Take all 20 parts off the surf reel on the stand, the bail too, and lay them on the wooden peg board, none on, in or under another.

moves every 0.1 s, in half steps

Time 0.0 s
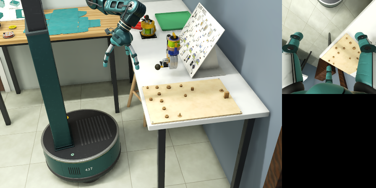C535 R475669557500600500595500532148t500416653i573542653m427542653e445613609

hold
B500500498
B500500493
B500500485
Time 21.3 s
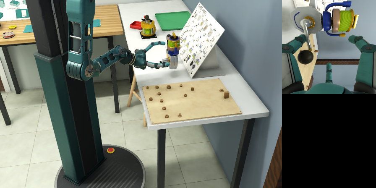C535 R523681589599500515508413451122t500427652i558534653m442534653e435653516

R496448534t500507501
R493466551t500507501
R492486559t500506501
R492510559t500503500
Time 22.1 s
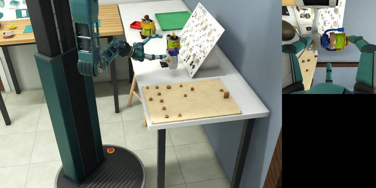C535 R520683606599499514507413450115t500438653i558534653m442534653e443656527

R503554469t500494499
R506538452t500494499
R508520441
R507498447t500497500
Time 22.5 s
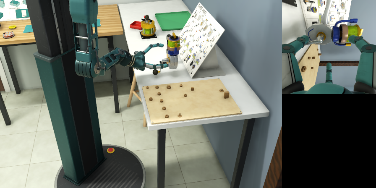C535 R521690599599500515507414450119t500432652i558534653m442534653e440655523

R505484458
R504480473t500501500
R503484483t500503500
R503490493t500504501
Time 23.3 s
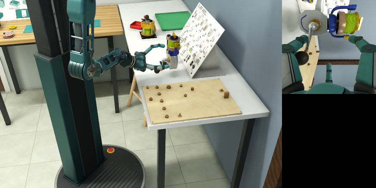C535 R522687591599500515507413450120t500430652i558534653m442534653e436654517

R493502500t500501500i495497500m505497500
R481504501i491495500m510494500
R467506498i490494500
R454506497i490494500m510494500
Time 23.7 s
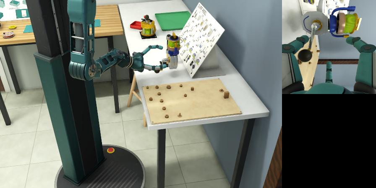C535 R519688591599500514507413450109t500431652i552530653m448530653e438653516

R454506497504500507500i490494500m510494500
R461506500514502517500i490494500m510494500
R471504500524506525500i490494500m510494500
R480502499527508530500i490494500m511494500
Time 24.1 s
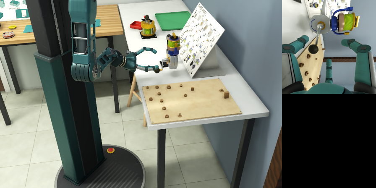C535 R510689590599509513515420442090t500431652i539523653m461523653e440652511

R487502499529510536500i489494500m511494500
R492502498531512539500t500510500i498499499m502499499
R493502497534514540500t500524500i485491495m514492495
R496502498534516540500t500508500i497498500m503498500
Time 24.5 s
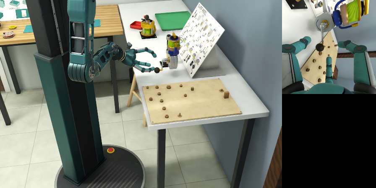C535 R507690590595531510528439426074t500437652i532518652m469518652e437651509

R499502498533516538500t500506500i497498501m503499501
R501502497532518536500t500505500
R501504497530518533500t500512500
R502504499529518531500t500512500
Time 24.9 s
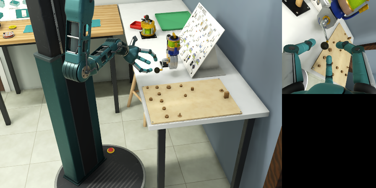C535 R507692589582556509529471409057t500452653i527516652m473516652e432651511

R502504499526516528500t500512500
R503506498525516526500t500512500
R505506497523516523500t500514496i482490492m518490492
R506506498522516521500t500528488i465480478m535480478
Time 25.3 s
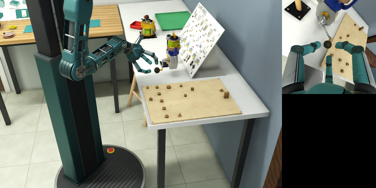C535 R507693589572569511522492403047t500466653i526515652m473515652e428651514

R506508501521514520500t500501500i502501500m499501500
R507510500517512518500t500493504i516509507m484509507
R510514500515510514500
R516520502510506510500t500495502
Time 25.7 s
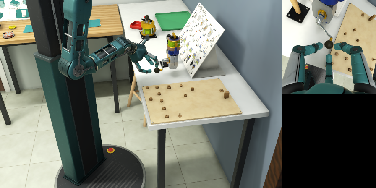C535 R508696589562577515512510401039t500470652i523514651m476514651e427652518

R519524504506504505500
R519524506
R516520506
R514516503
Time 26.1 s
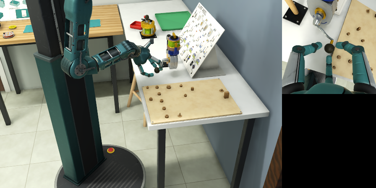C535 R512700590560578516509513401045t500469652i527515652m473515652e429653521

R507510500
R503504501
hold
R500500500
hold
Rt500505500i496498500m504498500
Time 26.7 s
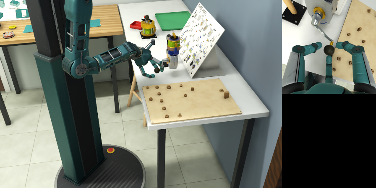C535 R513702590561578516510513401045t500469652i527515652m473515652e429653522

hold
Rt500505500i496498500m504498500
Rt500505500i496498500m504498500
Rt500505500i496498500m504498500
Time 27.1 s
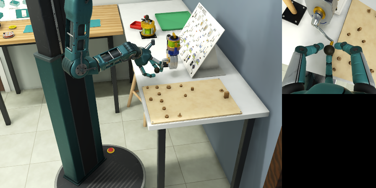C535 R513702590561578516510513401035t500475652i522513652m477513652e429653522

Rt500505500i496498500m504498500
Rt500499500i496498500m504498500
Rt500499500i501500500m504498500
Rm504498500
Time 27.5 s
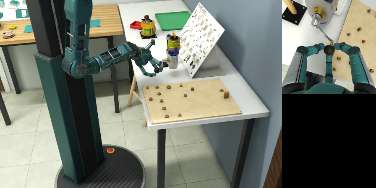C535 R513702590561578516510513401029t500477653i520512653m481511652e429653522

Rm504498500
Rm504498500
Rt500506498i493496497m506496497
Rt500512495i485491493m513492492
Rt500514494i482490491m516491490
Rt500516493i480488489m519489488
Rt500518491i477487487m521488486
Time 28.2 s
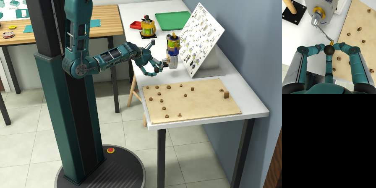C535 R513702590560578516510513401024t500479652i519511652m486508652e429653522

hold
Rt500518491i476486486m522487485
Rt500521489i473485483m525486482
Rt500523488i471483481m527484480
Rt500524487i469483479m529484479
R498498501
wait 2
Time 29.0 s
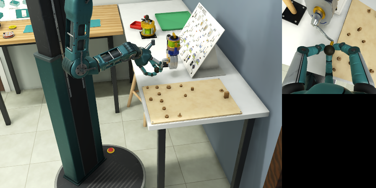C535 R514702590561578516510513401022t500479651i519511651m486508651e429653522

R497492502487500499500
R496486501474500498500
R496480501468500495500
R494478502462500494500
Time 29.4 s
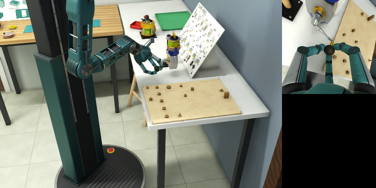C535 R514699590563578502510494401022t500479651i519511651m487508651e433654523

R492478503461500495500
R493478504461502495500
R491480504465502495500
R491484504471500496500
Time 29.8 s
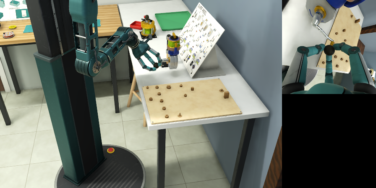C535 R512695590566573481509467406022t500479651i519511651m487508651e441656528

R491490501479500497500t500522489i472484482m525486483
R493492500486500497500t500517492i478488487m519489488
R483496497493500500500t500519490i475486484m522488485
R477498494t500517492i477488487m519489488
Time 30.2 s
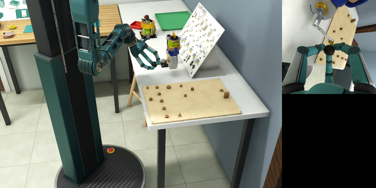C535 R510693590566570474508459409022t500479652i519511651m487508651e443656530

R480500482500502500500i477488487
R490502468501504502500i477488487
R515502454499508503500
R537502441497512502500
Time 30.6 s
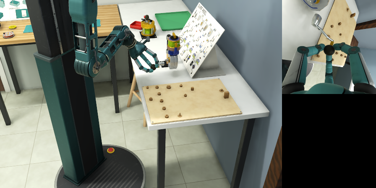C535 R509694583565571472506459409022t500479652i519511651m486508651e441656526

R556504433496516501500
R568504430496520498500
R581504428496520498500t500519491i476487486m520488487
R591502428499520498500t500521489i473485483m523487484
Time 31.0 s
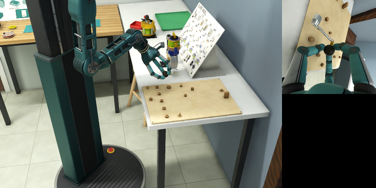C535 R523695567560570462494456410022t500479652i519511651m486508651e439656529

R598500434501518497500t500524487i470484480m526485482
R600500437502516496500t500525486i469483479m527484480
R595502440504514495500i469483479
R592502443504514495500
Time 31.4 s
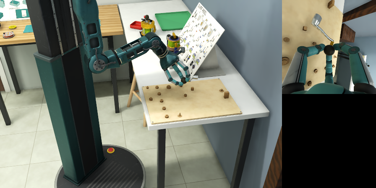C535 R546695551556570455480459411022t500479651i519511651m487508651e448656537

R584502445505510497500
R578502447505508497500
R573504451505508497500
R568506451506506498500
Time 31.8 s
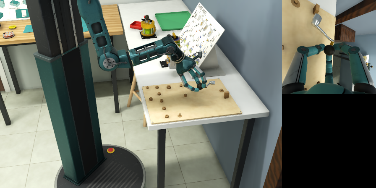C535 R563696540554570454474463411022t500479651i519511651m487508651e460655539

R563510455506504498500
R556514457504504499500
R549520465503502501500
R544524468504498502500
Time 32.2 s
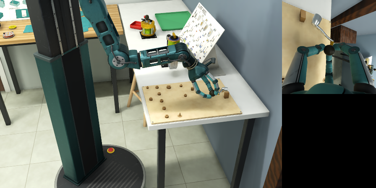C535 R575700531553572456472466410022t500479651i519511651m487508651e472653538

R536530475505496504500
R529532483503496505500
R520534491501496504500t500522488i472485481m524486484
R514532495501496504500t500525486i469483478m526485481
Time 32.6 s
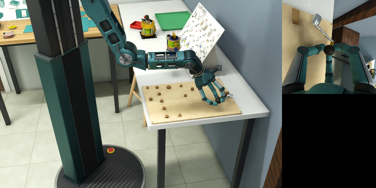C535 R580706528552574458475466409022t500479651i519511651m487508651e480650536

R506530498499496503500t500520490i475486485m520488487
R500526500t500517491i477488487m518490489
R498522501i477488487
R501514502i477488487
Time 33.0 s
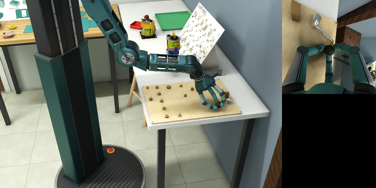C535 R581712528552575459477466409022t500479651i519511651m486508651e482648536

R501506502
R500502500
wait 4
R500502500
hold
Rt500519491i476487486m519488488
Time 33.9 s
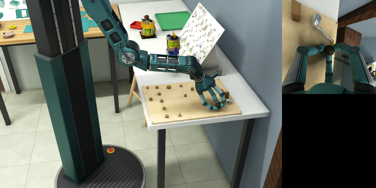C535 R581713528552575459477466409022t500479651i519511651m486508651e483648536

Rt500518492i477488487m518489490
Ri477488487
Rt500514494i481490490m515491492
Rt500505498i493496497m505497497
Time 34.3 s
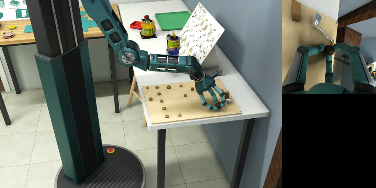C535 R581713528552575459477466409023t500479652i519511651m486508652e483648536

R498500501t500499500i501500500m500500499
Rt500499500m499500500
Rt500498500i501500500m499501500
Rt500497500i501501500m499501500
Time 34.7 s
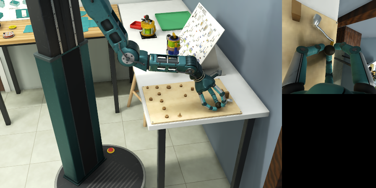C535 R581713528552575459477466409027t500478651i521512652m484509652e483648536

R498500501t500493500i504502500m494504500
R495492503t500485501i511506500m486508500
R491482508t500476501i514508500m482510501
R491470508t500476500i513507500m484509501
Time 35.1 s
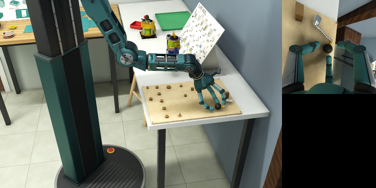C535 R579711529552575459477466409059t500459652i532519652m470517652e481649536

R490460507t500491500
R492454506t500501500m495503500
R493454504t500506501
R497472502
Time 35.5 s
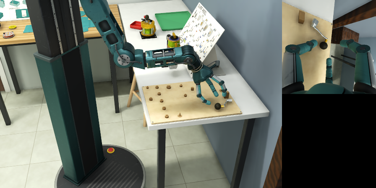C535 R578701530552575459477466409070t500456652i538522652m463521653e478650537

hold
hold
hold
hold
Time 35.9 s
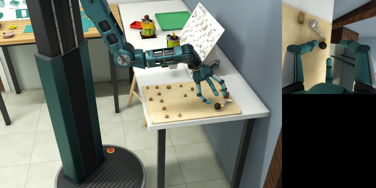C535 R578701530552575459477466409070t500457653i538522652m463521653e478650537

hold
R500498500
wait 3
Rt500498500i502501501m498501500
Rt500488503i510506503m489506503
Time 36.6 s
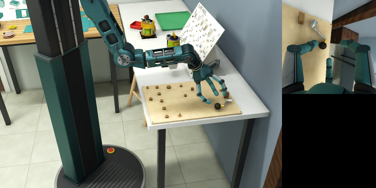C535 R578701530552575459477466409070t500457653i538522652m463521653e478650537

Rt500473503i523513503m477513503
Rt500466500i530517500m470517500
Rt500471497i525515497m475515497
hold
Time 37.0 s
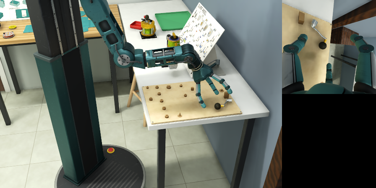C535 R578701530552575459477466409138t500422654i567539654m434538654e478650537

Rt500493498
hold
hold
R501488502t500508500i497498500m503499500
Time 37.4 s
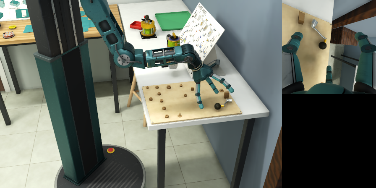C535 R578701530552575459477466409148t500415652i573542652m427542653e478650537

R499476503t500512500i492495500m508496500
R497466509499498496500t500508501i496498501m503498501
R492458517497494492500t500509503i485491504m515491504
R489452530498492489500t500499500i498499500m502499500
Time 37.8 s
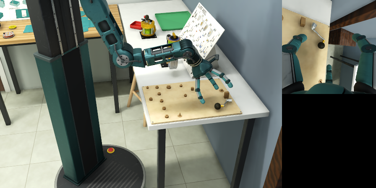C535 R577694533555573459478466409133t500426654i565538654m434538654e476651537

R485448542497490488500
R479446555497488485500t500498498i503501497m497502497
R475442566497488485500t500501499i502501499m498501499
R470438576499484484500t500512501i485491502m515491502
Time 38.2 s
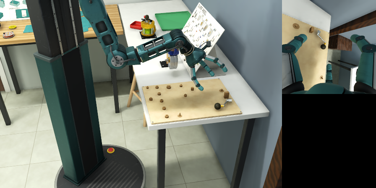C535 R574683542564567462482466408130t500426653i563536653m436537653e469653540

R467436583499482481500t500501500i499500500m501500500
R462434586498480479500t500508501i491495501m509495501
R462432586498480479500t500495499i507504498m494504498
R462434586499480481500
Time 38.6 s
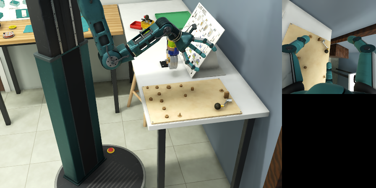C535 R566667563579555473491467406115t500433654i556533654m443533654e461655542

R462438586498478482500
R461444585496476483500
R459452581496476483500
R458462577497478485500
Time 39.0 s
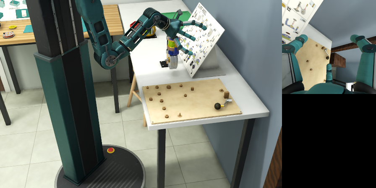C535 R557654582589544486502465406128t500428653i562536652m438536653e458655543

R458470574497478488500
R458478570495476489500
R459486564493476490500
R460496559493478493500
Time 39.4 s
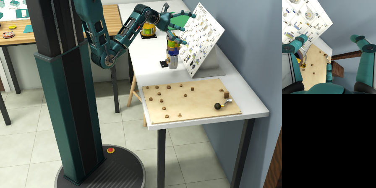C535 R548649597593535500515460409128t500428653i563536652m438536653e455656544

R461506553493478493500
R466518542491480494500
R472528534491482494500
R485534520495488496500
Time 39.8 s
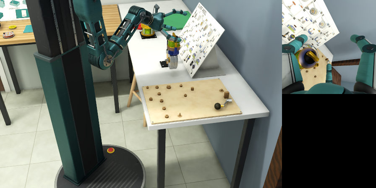C535 R541652608594531511526454415128t500428653i563536652m438536653e452656542

R494538509497494499500
R498536501
R500532500
R500524500
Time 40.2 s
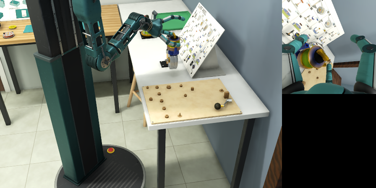C535 R540660609594531513528453416128t500428653i563536652m438536653e450656540

R500516500
R500510500
hold
hold
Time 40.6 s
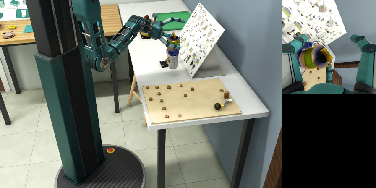C535 R540662609594531514528453416128t500428653i563536652m438536653e449656539

hold
Rt500508500i495497500m505497500
Rt500513500i490494500m509495500
Rt500512500i489494500m510494500
Ri489494500m510494500
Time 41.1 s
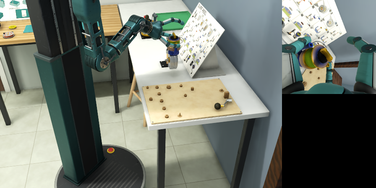C535 R540662609594531514528453416109t500437653i554531652m445532652e449656539

Rt500493500i495497500m501500500
Rt500497501i496498501m505497501
Rt500504501i493496501m510494501
Rt500512501i489494500m512493500
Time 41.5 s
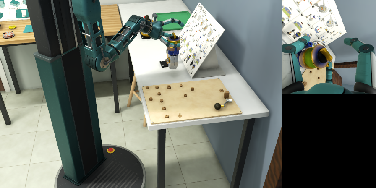C535 R540662609594531514528453416104t500433653i547527653m448530653e449656539

hold
Rt500518499i488493498m515490499
Rm516489499
Rt500514500m516489499
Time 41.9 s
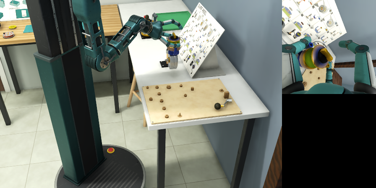C535 R540662609594531514528453416090t500438653i533519651m448530652e449656539

Rt500513500m517488499
Rm517488499
Rm516488499
Rm516488499
Rm516488499
R499498498m516488499
R499496498m516487499
Rm516487499
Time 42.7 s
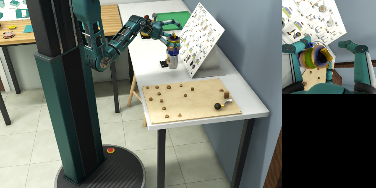C535 R540662609594531514528453416090t500437652i532518651m448530652e449656539

Ri501500500m515487499
R499496498m515487499
Rm515487499
Rm515487499
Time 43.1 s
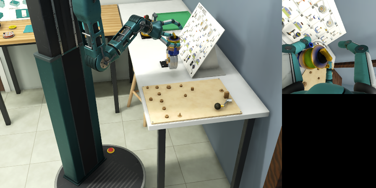C535 R540661609594531514528453416089t500438652i532519651m450529652e449656539

Rm514487499
Rt501513500m513487499
Rt501512500i501501500m512488499
R499500498t501510500i503502500m509489499
R499498498t501509500i504503501m508489500
R499490498t501508500i505503501m507490500
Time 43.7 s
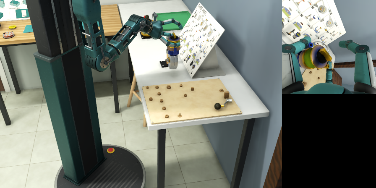C535 R540661609594531514528453416091t500437652i535520651m450529652e449656539

R499482498t501508500m506491500
R499470498t501507500i503502500m506492500
R500462500m506492500
R506456498503498498500i502501500m506492500
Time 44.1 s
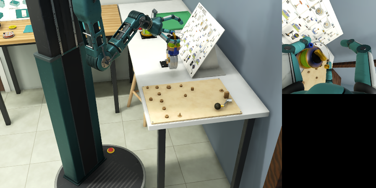C535 R540655609594531514528453416095t500437652i539522652m449529652e451656541

R516456492508498497500m506492500
R537464480512500497500m506492500
R559478470513502494500m506492500
R576498458512506492500m506492500
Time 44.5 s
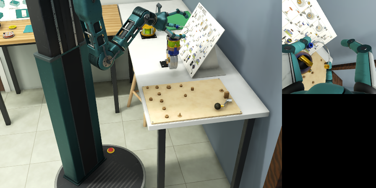C535 R546648606595528516527458414095t500437652i540523652m449530652e453656542

R584516450508508494500m506492500
R583536444505506497500m506492500
R576552441501504497500i501501500m506492500
R566566443497504499500m506492500
